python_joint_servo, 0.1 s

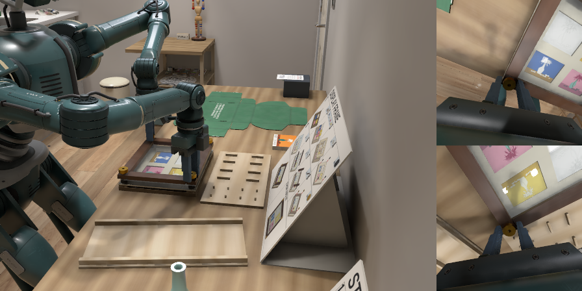R joints 88 22 -93 88 -92 86 -97, 481 -61 61, 0 0 -100, 29 96 0, 31. L joints 115 48 -126 138 -91 66 97, 298 173 62, 0 0 -100, 20 -98 0, 31. Torso joints 331. Base. Camera 723 -1060 588, -16 90 -40, 99 17 0
right.servo_j([1.529, 0.384, -1.628, 1.544, -1.609, 1.500, -1.685])
right.gripper.move(0.031)
left.servo_j([2.010, 0.831, -2.193, 2.407, -1.581, 1.160, 1.692])
left.gripper.move(0.031)
torso.move(0.331)
base.move(0.000, 0.000, 0.000)

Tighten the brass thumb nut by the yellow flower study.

right.servo_j([1.531, 0.385, -1.629, 1.542, -1.602, 1.499, -2.173])
left.servo_j([2.022, 0.824, -2.202, 2.409, -1.578, 1.153, 2.181])
